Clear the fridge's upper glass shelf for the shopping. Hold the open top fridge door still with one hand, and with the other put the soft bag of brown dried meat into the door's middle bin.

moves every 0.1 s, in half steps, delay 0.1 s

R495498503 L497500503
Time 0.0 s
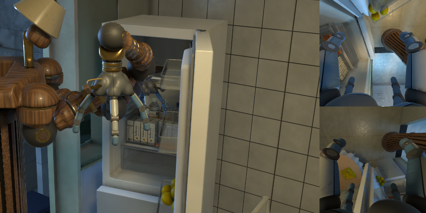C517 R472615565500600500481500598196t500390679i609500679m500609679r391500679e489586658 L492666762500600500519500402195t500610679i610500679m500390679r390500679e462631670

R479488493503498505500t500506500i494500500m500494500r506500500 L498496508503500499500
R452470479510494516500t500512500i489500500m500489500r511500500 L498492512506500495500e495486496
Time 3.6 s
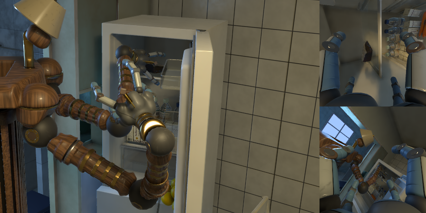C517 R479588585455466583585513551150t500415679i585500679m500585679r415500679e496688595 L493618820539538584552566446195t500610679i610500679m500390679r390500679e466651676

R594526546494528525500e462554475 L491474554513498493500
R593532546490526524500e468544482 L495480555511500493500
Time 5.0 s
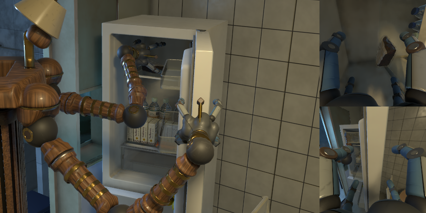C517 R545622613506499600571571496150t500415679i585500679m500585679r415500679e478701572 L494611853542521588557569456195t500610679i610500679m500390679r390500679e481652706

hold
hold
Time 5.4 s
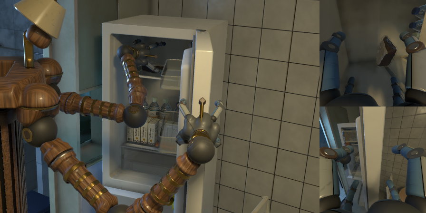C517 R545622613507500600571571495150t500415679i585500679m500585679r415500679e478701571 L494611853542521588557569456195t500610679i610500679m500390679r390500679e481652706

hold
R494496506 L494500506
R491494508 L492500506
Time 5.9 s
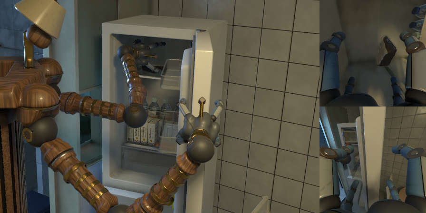C517 R545621614507500600571571495150t500415679i585500679m500585679r415500679e478701572 L494611854542521588557569456195t500610679i610500679m500390679r390500679e481652707

hold
hold
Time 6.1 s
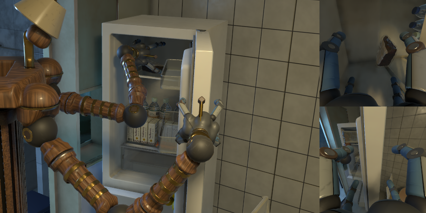C517 R545621614507500600571571495150t500415679i585500679m500585679r415500679e478701572 L494611854542521588557569456195t500610679i610500679m500390679r390500679e482652707

R497498522t500506500i495500500m500495500r505500500 L496504526498502499500
R497500543t500512500i490500500m500490500r510500500 L495506549497502501500
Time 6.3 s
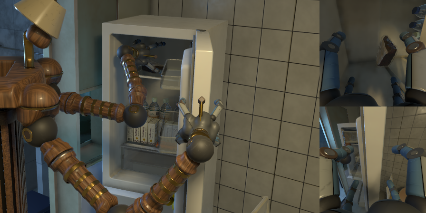C517 R545621614507500600571571495150t500416679i585500679m500585679r415500679e478701572 L494611854543521588557569456195t500610679i610500679m500390679r390500679e482652707

R497500556t500512500i488500500m500488500r512500500 L495510563495502503500
R498498558i488500500m500488500r512500500 L495510563
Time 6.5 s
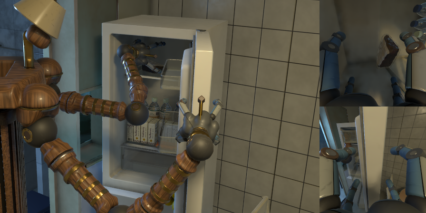C517 R545622619507500600571571495134t500424679i578500679m500578679r422500679e478702573 L494612860543522588556569455195t500610679i610500679m500390679r390500679e483651712

R500498554t500503500i488500500m500488500r512500500 L497508558496502501500e510484547
R497498549t500503500i488500500m500488500r512500500 L500506548e507484538
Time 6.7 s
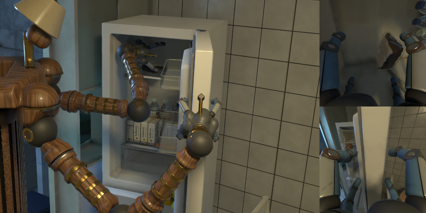C517 R546622626507500600571571495123t500428679i571500679m500571679r429500679e479703575 L494614867543524587556569453195t500610679i610500679m500390679r390500679e485649718

R496498541t500508500i488500500m500488500r512500500 L503502537497504501500
R496500532t500512500i502500500m500502500r507500500 L506502527
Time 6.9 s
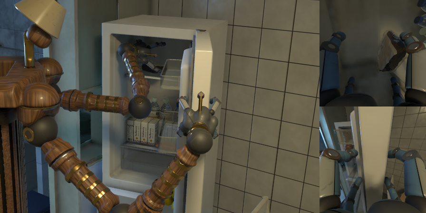C517 R546622631507500600571571495115t500430679i564500679m500564679r435499679e479704578 L495614872544526586555568452195t500610679i610500679m500390679r390500679e486646723

R497500522t500512500r499501500 L508504528497504501500
R497498516t500503499i491499499m498491499r507502499 L514504529497506501500
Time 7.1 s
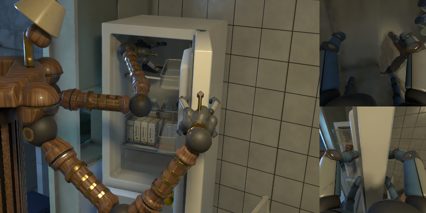C517 R546622632508500600570571495109t500436679i565501679m502564679r438498679e479705579 L496614874545526585554568451195t500610679i610500679m500390679r390500679e486645726

Rt500508497i473498494m498473494r519502495 L515506532498506499500
Rt500517495i462498489m498462489r532501491 L516504530500506500500
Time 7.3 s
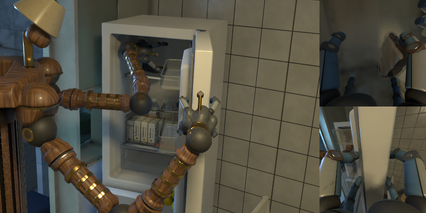C517 R546622633508500600571571495107t500437679i564502679m501564679r438499679e479705579 L498615877547527584552568449195t500610679i610500679m500390679r390500679e487644729

Rt500521495i463499489m498463489r534503490 L507502519500504500500
Rm498465490r533505491
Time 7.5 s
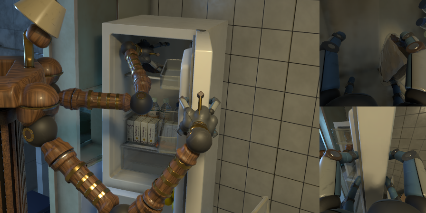C517 R546622633507500600571570495104t500437678i561501678m502560678r440497678e479705579 L501615880548528583551568448195t500610679i610500679m500390679r390500679e487644732

Rm498466490r532506491
L494500505
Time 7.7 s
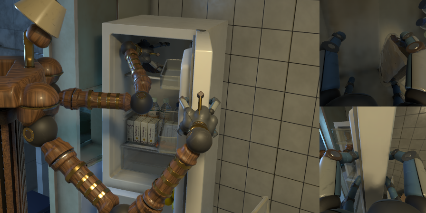C517 R546622633507500600571570495103t500438678i561502678m502560678r440497678e479705580 L500615879549528583551568447195t500610679i610500679m500390679r390500679e487644733

Ri465498490r532507491
R494496511
Lt500493500i494500500m500506500r506500500
L494504505t500488500i489500500m500511500r511500500
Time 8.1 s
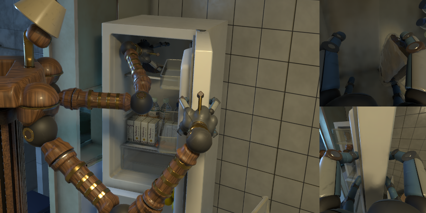C517 R546622633507500600571570495103t500438678i561502678m502560678r440497678e479705580 L501615880549528583551568447195t500610679i609500679m500391679r390500679e487644733

Ri465497489r532508490 L494506505t500488500i488500500m500512500r512500500
L494506505t500496501i489500500m500511500r512500500
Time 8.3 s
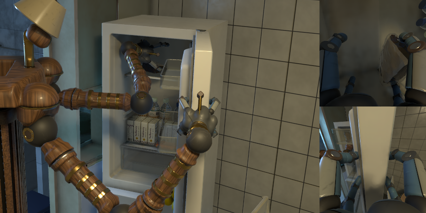C517 R546622633507500600571571495103t500438678i561502678m502560678r440497678e479705580 L501615879549528583551568447189t500606678i603500679m500397679r396500679e487644733

L494504505t500504501i489500500m500511500r513501500
Ri465497490m497465490r532509491 L495504503i489500500m500511500r508502501
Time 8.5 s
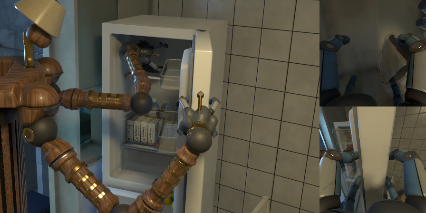C517 R546622633507500600571571495103t500438678i561502678m502561678r440497678e479705580 L501616879549527583551568447179t500603678i596500679m500404679r401498678e487645733

L495506503i489500500m500511500r499502501
L495506503i489500500m500511500
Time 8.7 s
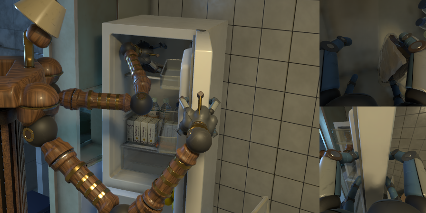C517 R546622633507500600571571495103t500438678i561502678m502561678r440498678e479705580 L500616879549527583551568447177t500608678i589500679m500411679r405498678e487645733

Rr532510490 L496508505i489500500m500511500
L496508505i489500500m500511500
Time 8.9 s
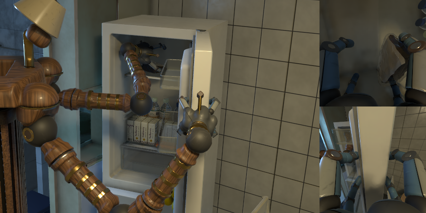C517 R546622633508500600571571495103t500438678i561502678m502561678r440498678e479705580 L500616879549527583551568447169t500607679i582500679m500418679r402498679e487645733

L494510505i488500500m500512500
L494510505i488500500m500512500r501502500
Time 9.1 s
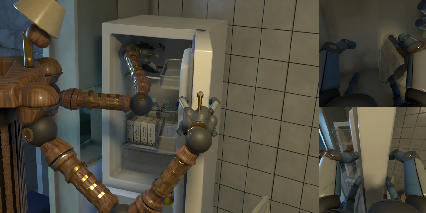C517 R546622633508500600571571495103t500438678i561502678m502561678r440498678e479705580 L500617879549527583552568447161t500606679i575500679m500425679r401498679e487645733

Ri464496489m496465490r532511490 L494512505i488500500m500512500
L494512505i488500500m500512500
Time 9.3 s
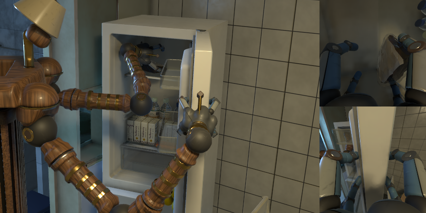C517 R546622633508500600571571495103t500438678i561502678m502561678r440498678e479705580 L500617879549527583552567447152t500604680i568500679m500432679r401497679e487646732

L494514506t500482501i487500498m500513498r518503503
Rr532512490 L494514506t500470501i475500493m500525493r536503502
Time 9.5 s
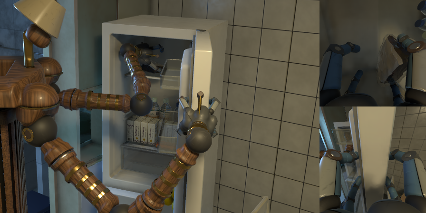C517 R546622633508500600570571495103t500438678i561502678m502561678r440498678e479705580 L500617878549527583552567447144t500603680i560500679m500440679r402497679e487646732

L494512506t500460498i465500487m500535487r549504497
L494506505t500464496i470500488m500530488r546506494
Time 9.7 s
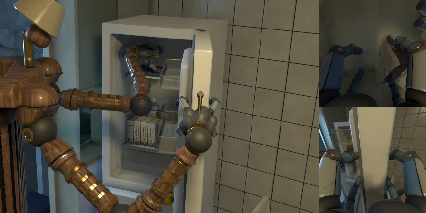C517 R546622633508500600570571495103t500438678i561502678m502561678r440498678e479705579 L500619879549528583551567447112t500589680i543500675m500457675r415493680e487647732

Lt500466495i479500492m500521492r543508492
Ri464495489r532513490 L493498502t500468495i487500497m500513497r539511491
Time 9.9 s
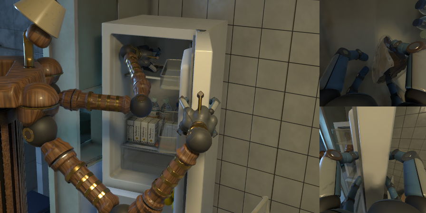C517 R546622633508500600570571495103t500438678i561502678m502561678r440498678e479705579 L500620879549528583551568447085t500579679i526500668m500474668r427489679e487648732

L493502502t500468495i490500499m500511499r537512491
L495502503t500468495i492500500m499512498r537513491
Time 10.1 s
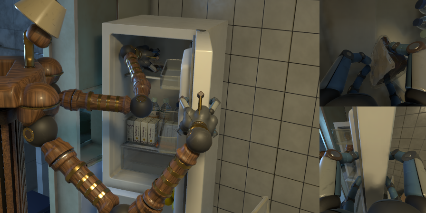C517 R546622633507500600570571495103t500438678i561502678m502561678r440498678e479705579 L500620879549528583551568447074t500573678i517500665m501480667r434487678e487648732

Rm495464489r532514490 L495502503t500469494i493500499m498512496
L495502503t500472495i496500500m498509497r532514493
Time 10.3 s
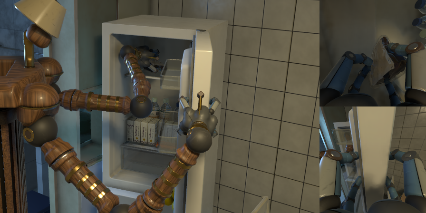C517 R546622633507500600570571495103t500438678i561502678m503561678r440499678e479705579 L500621878549528583551568447067t500570679i513500666m502483668r436486677e487648732

L495502503t500477496i501500503m498503500r526514495
Lt500482497i507500505m498497503r519514497
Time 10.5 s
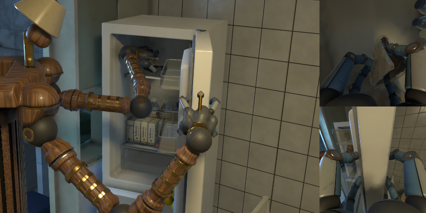C517 R546622633507500600570571495103t500438678i561502678m503561678r440499678e479705579 L500621878549528583551568447063t500569679i511500667m502486668r436486677e487649731

L494500505t500486498i510500506m498493504r514514498
Lt500488499i512500506m498492504r512514499
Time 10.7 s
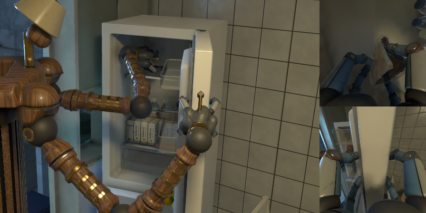C517 R546622633507500600570571495103t500438678i561502678m503561678r440499678e479705579 L500621878549528583551568447066t500569679i514500669m502483671r435486678e487649731

Ri464494489m494463489r532515490 Lt500489500i510500505m498493504r512514500
Lt500486499i503500502m499498502r518513499
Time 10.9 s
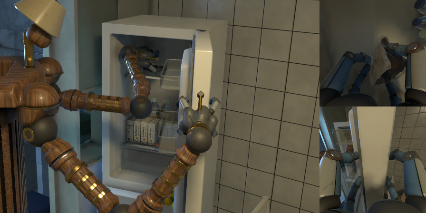C517 R546622633507500600570571495103t500438678i561502678m503561678r440499678e479705579 L500621878549528583551568447073t500571679i521500673m501478673r429487678e487649731

Rt501519496m493464490 Lt500480497i494500497m500506497r526512497
Lt500472495i484500491m500516491r538512493
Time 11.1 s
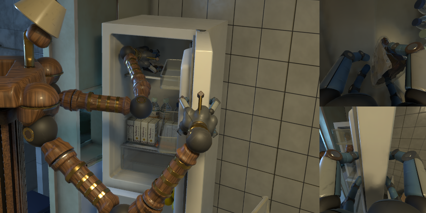C517 R546622633508500600570571495103t500438678i561502678m503561678r440499678e479705579 L500621878549528583551568447077t500572679i525500675m500476675r427488679e487649731

Lt500470494i482500490m500517490r541512491
Rm493464489r532516489 L492496504t500476495i492500495m499510494r534512493
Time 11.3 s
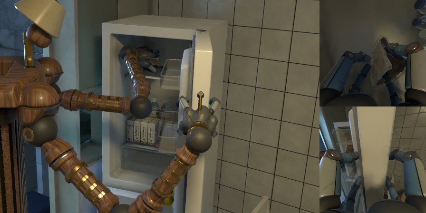C517 R546622633508500600570571495103t500438678i561502678m502561678r440499678e479705579 L500621878549528583551568447069t500569679i518500672m501481672r430488678e487649731

Lt500482497i504500502m498500500r524512496
Lt500486498i509500505m498494503r519513498
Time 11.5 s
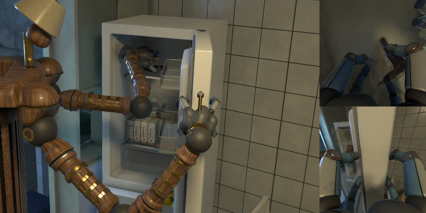C517 R546622633508500600570571495103t500438678i561502678m502561678r440499678e479705579 L499621878549528583551568447062t500567679i512500668m502485670r433487678e487649731

Lt500489499i511500506m498492505r515513499
Lt500491499i510500505m498492504r513512499
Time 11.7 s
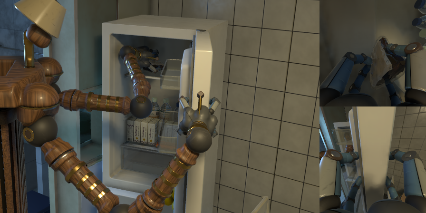C517 R546622633508500600570571495103t500439678i561502678m503561678r440499678e479705579 L499621878549528583551568447066t500568679i516500671m502482672r432488678e487649731

Lt500491499i508500504m499493504r513512500
Lt500487499i503500501m500498501r517512499
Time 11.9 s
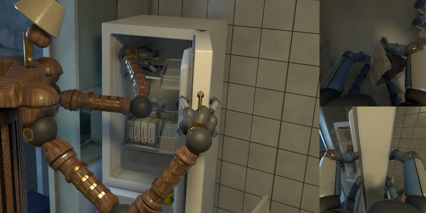C517 R546622633508500600570571495103t500439678i561502678m503561678r440499678e479705579 L499621878549528583551568447076t500571679i524500675m500476675r427488678e487649731

Lt500480498i493500497m500507497r528512497
Lt500473495i484500491m500516491r538511493
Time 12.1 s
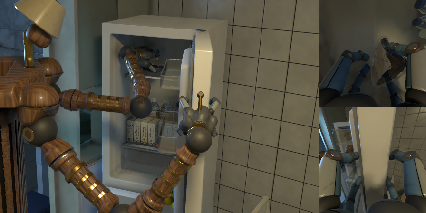C517 R546622633508500600570571495103t500439678i561502678m503561678r440499678e479705579 L499621878549528583551568447078t500572679i526500676m500474676r425489679e487649731

Lr538511493
Rt501518496i464493490m492464490r531517490 L495498503i492500496
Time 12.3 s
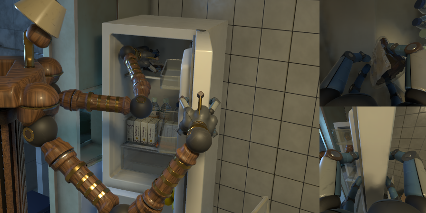C517 R546622633508500600570571495103t500439678i561502678m503561678r440499678e479705579 L499621878549528583551568447066t500568679i515500670m501482672r431489678e487649731

L494492500m498507497
L493486496
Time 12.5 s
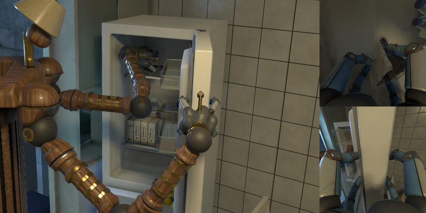C517 R546622633508500600570571495103t500438678i561502678m502561678r440499678e479705579 L499621878549528583551568447063t500567679i513500669m502484671r432488678e487648731

L493480489m498505497e500484481
L492480485e499484477
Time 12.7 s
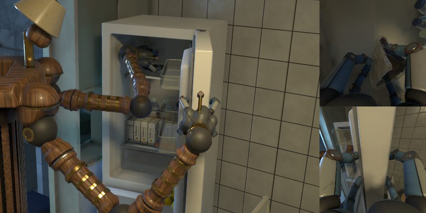C517 R546622633508500600570571495103t500439678i561502678m502561678r440499678e479705579 L499620877549528583551568447063t500567679i513500669m502484671r432488678e487648731

L493486489e499494483
Le499502496
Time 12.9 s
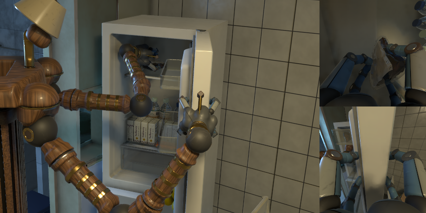C517 R546622633508500600570571495103t500439678i561502678m502561678r440499678e479705579 L499617875549527583551568447063t500567679i512500669m502485671r433488678e486645728

Rt501518496i464493489m491464489
hold
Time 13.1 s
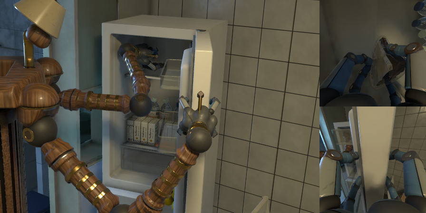C517 R546622633508500600570571495103t500439678i561502678m503561678r440499678e479705579 L499617875549528583551568447063t500567679i512500669m502485671r433488678e487645729

hold
hold
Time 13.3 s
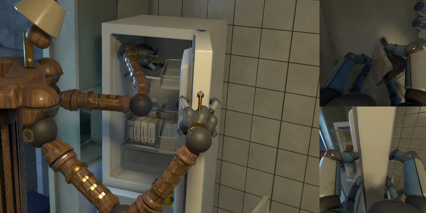C517 R546622633508500600570571495103t500439678i561502678m502561678r440499678e479705579 L499617875549528583551568447063t500567679i512500669m502485671r433488678e487645729

L495496477498492499500
L493494448496484499500
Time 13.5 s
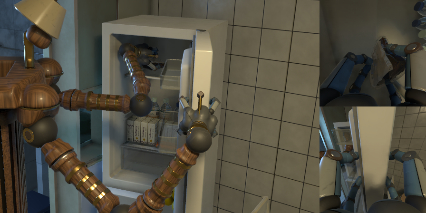C517 R546622633508500600570571495103t500439678i561502678m502561678r440499678e479705579 L499617873547528584552567448063t500567679i512500669m502485671r433488678e486646726

Rt501518496m490465490 L495492421494480500500
R495498509 L497494409494478500500
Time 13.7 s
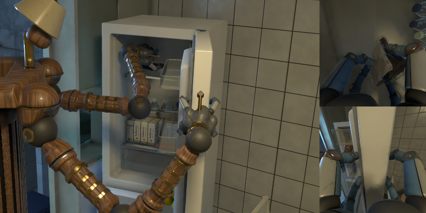C517 R546622633508500600570571495103t500439678i561502678m502561678r440499678e479705579 L498617867543529586555567450063t500567679i512500669m502485671r433488678e485646721

L498494401496482499500e467516393
R496498511 L496498398496490499500e462514396
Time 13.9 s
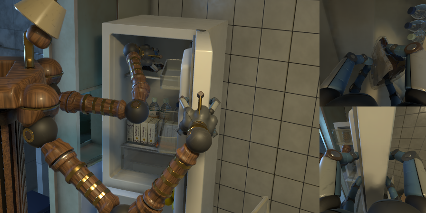C517 R546622633508500600570571495103t500439678i561502678m502561678r440499678e479705579 L498616856536531588559565453063t500567679i512500669m502485671r433488678e483648710

L495498396498498499500e457520403
L495502396498504499500e454532406
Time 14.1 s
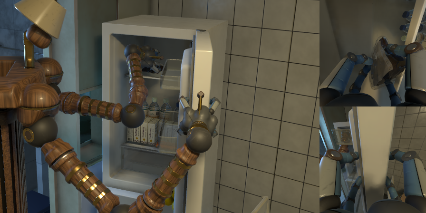C517 R546622633508500600570571495103t500439678i561502678m502561678r440499678e479705579 L498616841535532588560565453062t500567679i512500669m502485670r433488678e476650693

L497504396500506500500e449532415
L497502396500506500500e443534413
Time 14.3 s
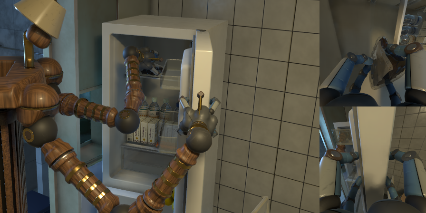C517 R546622633508500600570571495103t500439678i561502678m502561678r440499678e479705579 L498617832536531588560564452062t500567679i512500669m502485670r433488678e474652688

L498502394501506498500e438536418
L498502394501508498500e434538423
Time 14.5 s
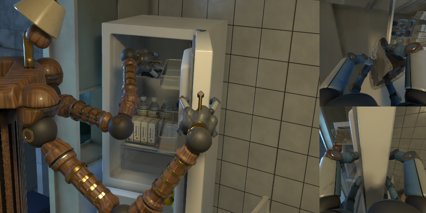C517 R546622633508500600570571495103t500439678i561502678m502561678r440499678e479705579 L499617821539531587559564451062t500567679i512500669m502485670r433488678e468655679

L499502397498508499500e434536429
L499502397498508499500e431536434
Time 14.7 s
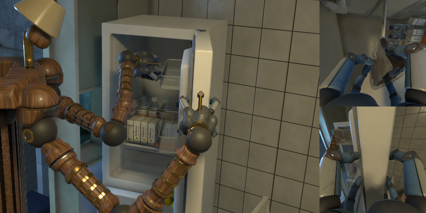C517 R546622633508500600570571495103t500439678i561502678m502562678r440499678e480705579 L499617808542530586557564449062t500567679i512500669m502485670r433488678e461659670

L497502396500508500500e427540439
L497502396500508500500e427542446
